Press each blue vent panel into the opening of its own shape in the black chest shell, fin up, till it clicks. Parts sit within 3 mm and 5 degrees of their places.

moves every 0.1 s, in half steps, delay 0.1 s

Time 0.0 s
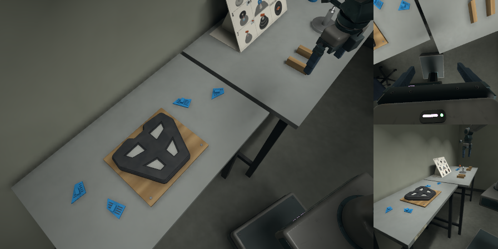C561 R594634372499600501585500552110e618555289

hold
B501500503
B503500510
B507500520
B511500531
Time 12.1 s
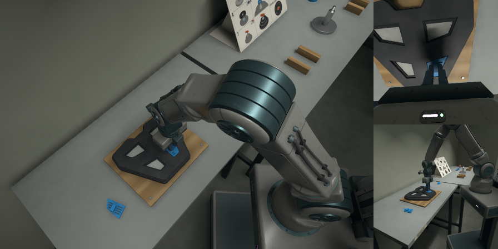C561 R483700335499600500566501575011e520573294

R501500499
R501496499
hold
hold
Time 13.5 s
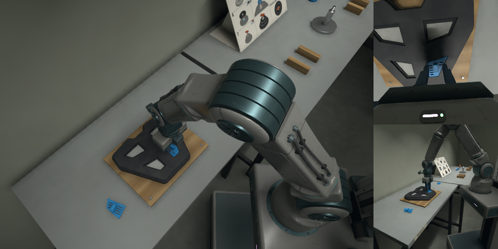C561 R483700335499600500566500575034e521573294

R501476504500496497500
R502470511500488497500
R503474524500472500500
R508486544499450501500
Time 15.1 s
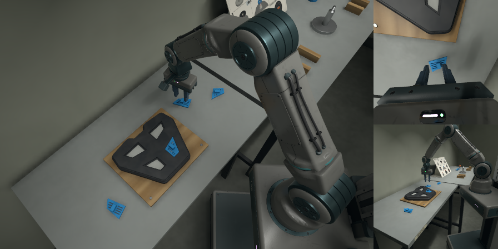C561 R491696387501600500410501545034e532582334

R502514509500488500500
R499506501501496499500
hold
R500502500
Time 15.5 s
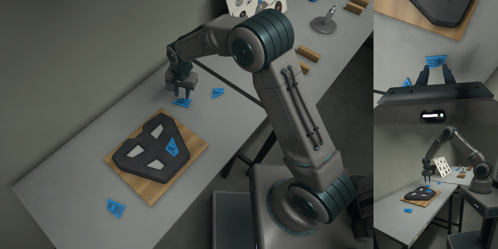C561 R491700391500600500405500531034e533585338

hold
hold
hold
R500506500
R500514503
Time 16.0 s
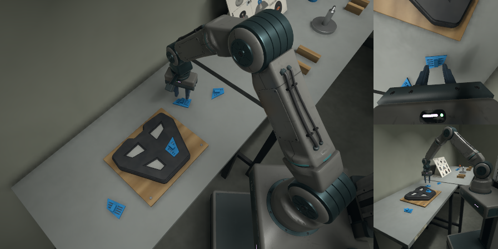C561 R491701391500600500405500531034e533585338

R501530504
R501538504
R500534503
R500522503
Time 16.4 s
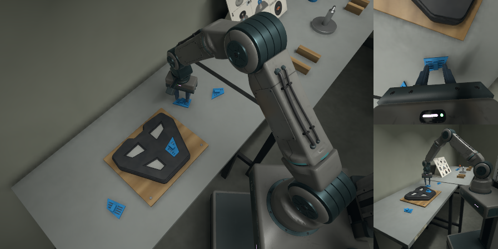C561 R491707391500600500405500531034e531588340

hold
hold
hold
R500500500500500500466
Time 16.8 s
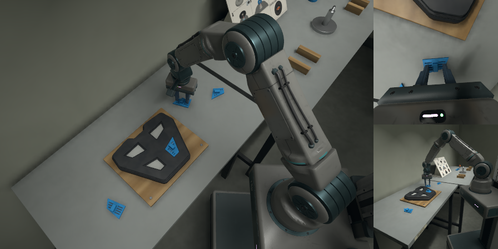C561 R491709392500600500405500531034e530590341

hold
hold
hold
R500496500
R500490500
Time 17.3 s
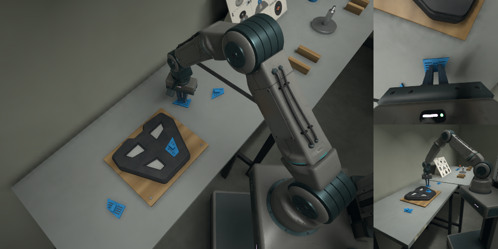C561 R491709392500600500405500531011e530590341

R500472497500502500500
R497448494500508500500
R492432488500524500500
R484428476500544500500
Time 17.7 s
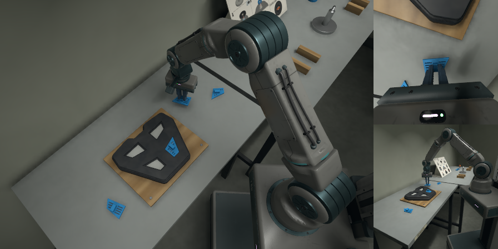C561 R491703391500600500406500534011e532586339

R477440462500564500500
R468462446500582500500
R461482436500592500500
R456494430501596499500
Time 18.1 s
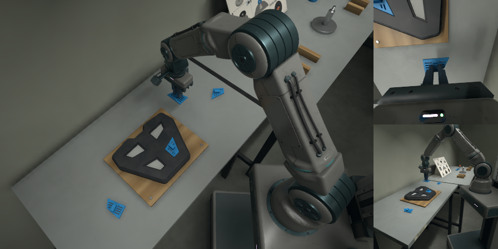C561 R487691385500600500424500565011e530579328

R454500425500598497500e456496432
R453502424499598499500e457498431
R454500428500596500500
R460500434501594499500
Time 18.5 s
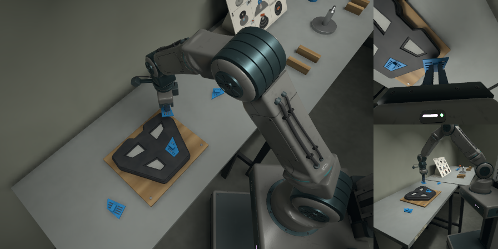C561 R478690370500600500486500599011e522578314

R466502444501586499500
R473504457500572500500
R484508474500552500500
R494512487500530500500
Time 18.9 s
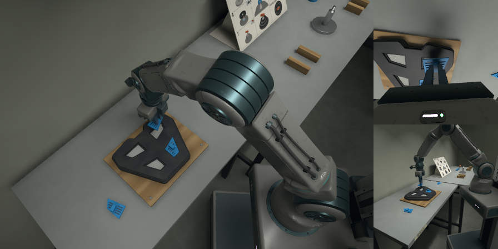C561 R469690355500600500554500584011e516579303

R496512496500514500500
R499506499
hold
hold
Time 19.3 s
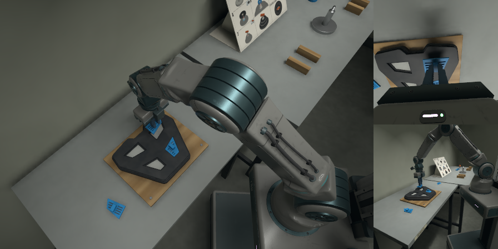C561 R468693353500600500566500575011e514580301

hold
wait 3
R504504496
R507510493
R509516492
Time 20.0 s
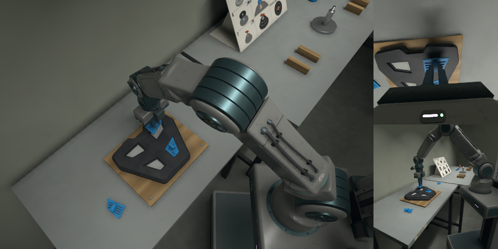C561 R468693353500600500566500575011e514580301

R507520493
R506520495
R503518497
R500514500501496501500
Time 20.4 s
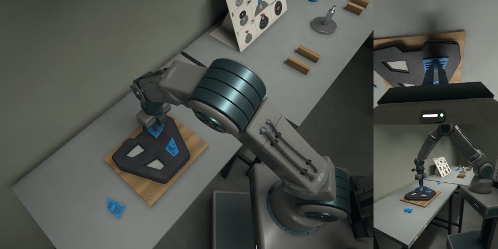C561 R470696352501600500566500575011e514580301

R499512499
R500510500500502500500
R500512500500506500500
R500516500499502499500
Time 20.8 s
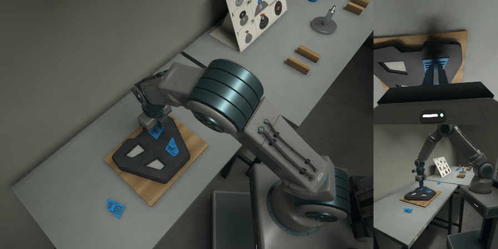C561 R470699351500600500565500576011e513581302

R500516500500496500500
R500522500500498500500
R500526500
R500526500
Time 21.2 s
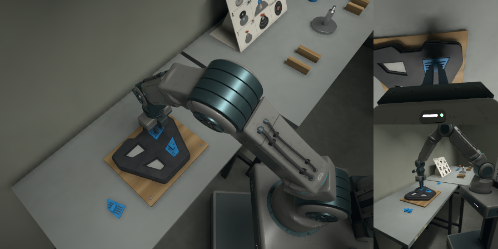C561 R470700351499600500565500576011e512582302

hold
hold
R500516500
R500506500
R500500500
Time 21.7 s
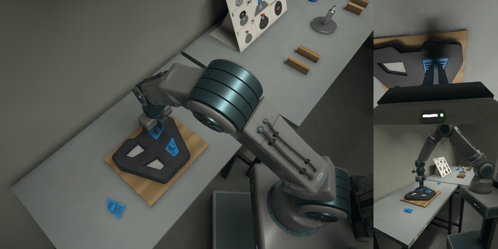C561 R470700351499600500565500576011e512582302

R500496500
R500494500
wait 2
R500500500500500500500
hold
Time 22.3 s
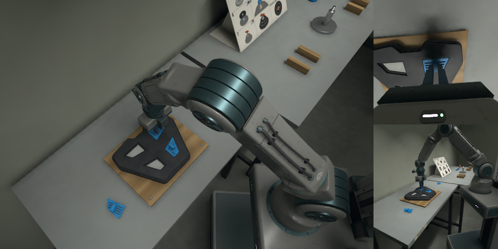C561 R470700351499600500565500576011e513581302

hold
hold
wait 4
R500500500500500500523
hold
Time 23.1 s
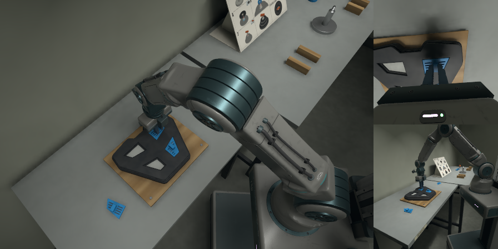C561 R470700351499600500565500576011e513581302

hold
hold
R500498500
R500486500
R503474503
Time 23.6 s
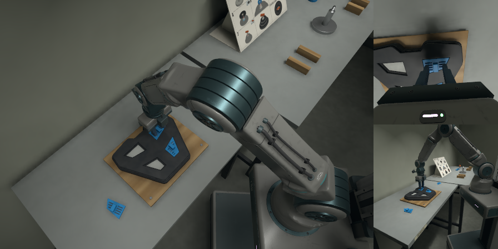C561 R470700351500600500565500576034e513581302

R514472512500498500500
R528476526499494499500
R551486545499486499500
R570496563500478500500
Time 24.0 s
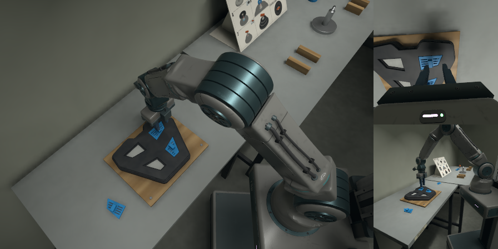C561 R473695354500600500564500577034e516579303

R584500573500470500500
R589500578500462500500
R591500580500454500500
R592500581500452500500
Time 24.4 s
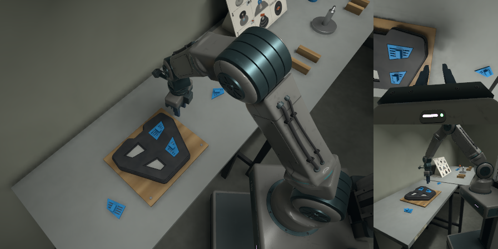C561 R492694372500600500542500591034e524576314

R592500581500450500500
R591500580500452500500
R591502580500460500500
R586506578500466500500
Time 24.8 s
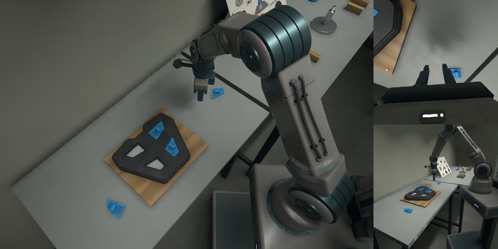C561 R512694389500600500508500600034e534576327

R574520568500474500500
R558530550500482500500
R535528530
R516518515500498500500
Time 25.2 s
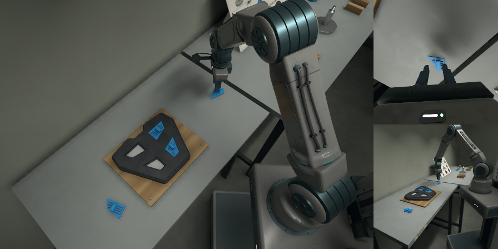C561 R525698402500600500491500600034e542580339

R504510504500498500500
R501504501
hold
hold
R500506500
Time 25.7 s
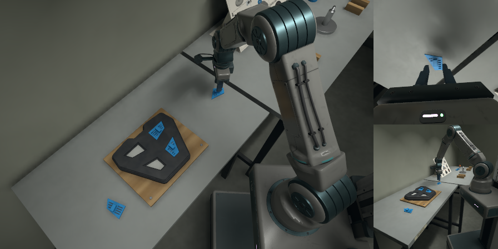C561 R528701404500600500489500599034e543582341

R500514500
R500528500
R500540500
R500534500
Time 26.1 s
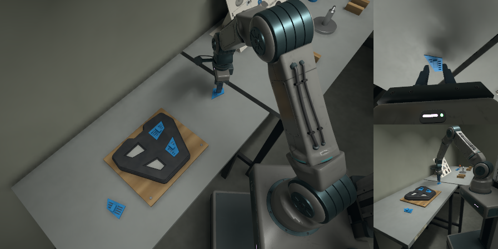C561 R528704404500600500490500599034e542583343

R500520500
R500508500
hold
hold
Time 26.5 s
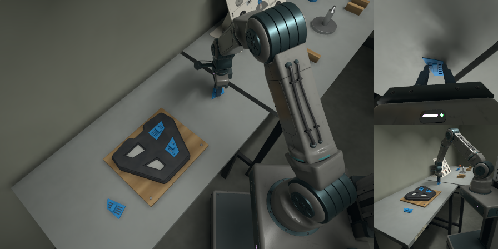C561 R528709404500600500490500599034e541586345

hold
R500500500500500500466
hold
hold
hold
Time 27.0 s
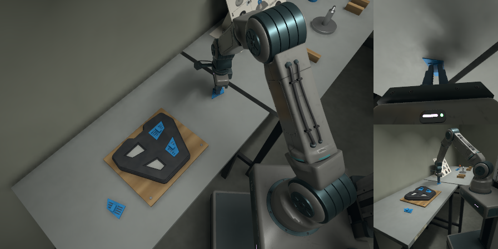C561 R528709404500600500490500599011e541586345

R500494500e493498495
R500486500
R496468496
R492444488500502500500
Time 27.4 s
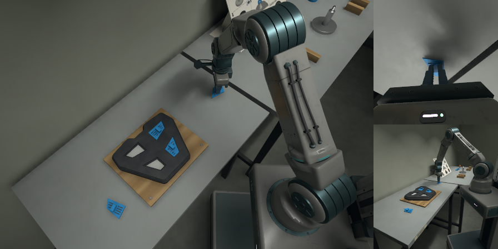C561 R528707404500600500490500599011e541586344

R480428472500506500500
R462428448500508500500
R446446425500512500500
R434470409500518500500
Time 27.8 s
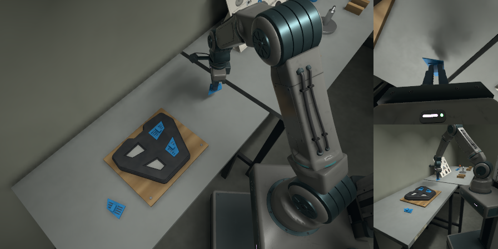C561 R522693396499600500494500600011e541577334

R429488403499524499500
R427496401499530499500
R426500400500536500500
R426500400500540500500
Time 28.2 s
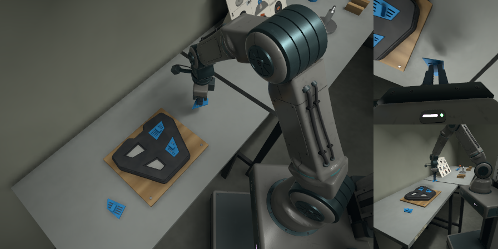C561 R507690375500600500514500599011e536571320

R426500400500540500500
R425500401500540500500
R426500400500540500500
R426500400500538500500
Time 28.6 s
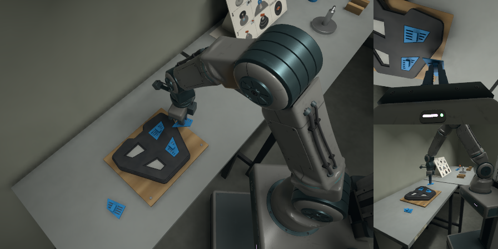C561 R491690353500600500542500591011e530569306

R427500401500532500500
R426500403500526500500
R433500410500520500500e473512443
R443502422500514500500e477512451
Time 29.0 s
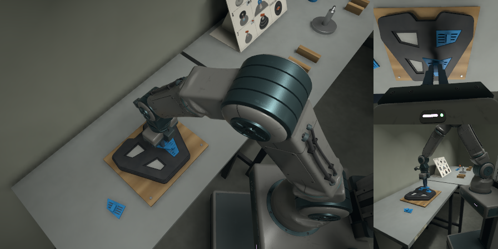C561 R475690331500600501562499579011e525570293

R459508445499508501500e482512468
R478514469e485510486
R491514487e490506498
R497506497500500500500
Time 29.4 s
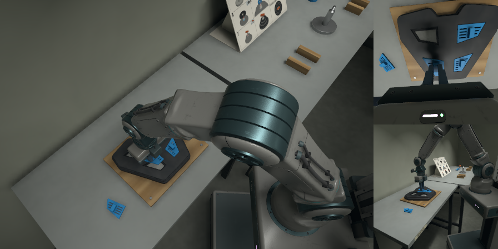C561 R468692321500600500566500576011e521572285

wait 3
R500500500
hold
hold
R503504497
R507510493500502500500
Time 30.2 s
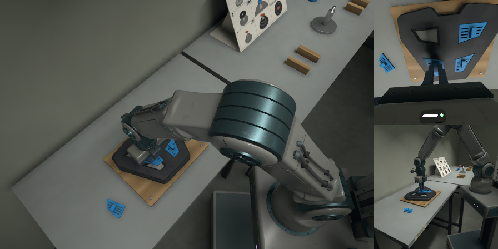C561 R468693321500600500566500575011e520573285

R508516490
R508520490
R504520496
R501516499
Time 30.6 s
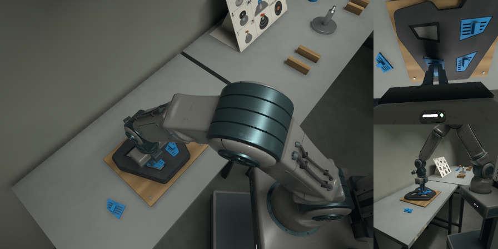C561 R469696319500600500566500575011e519573285

R501514499500498500500
R500514500
R500512500500502500500
R500510500500506500500
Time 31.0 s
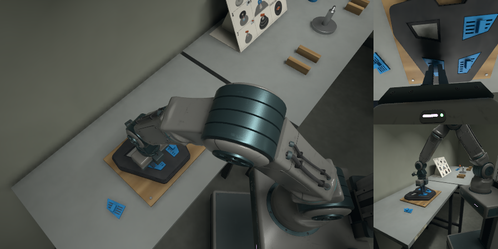C561 R469699319500600500566500575011e517575285

R500512500500502500500
R500516500500496500500
R500522500500498500500
R500524500
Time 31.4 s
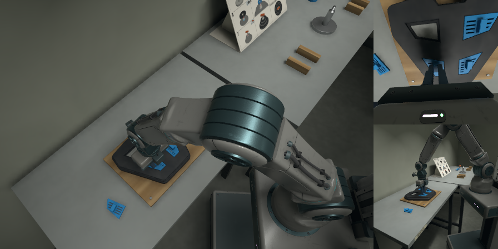C561 R469700319500600500566500575011e517575286

hold
hold
R500516500
R500508500
R500502500
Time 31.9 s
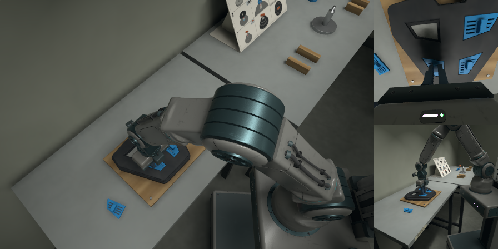C561 R469700319499600500566500575011e517575286

R500496500
hold
hold
R500500500
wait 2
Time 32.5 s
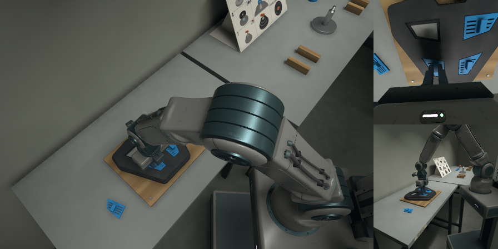C561 R469700319499600500566500575011e517575286

hold
R500500500500500500523
hold
hold
hold
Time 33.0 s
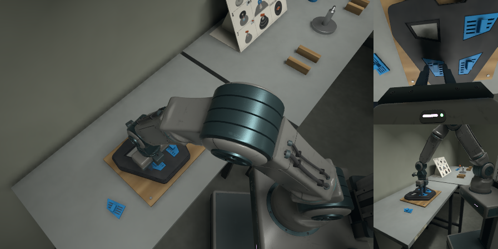C561 R469700319499600500566500575034e517575286

hold
R500490500
R499478499500502500500
R492472491501508499500
R483474481501518499500
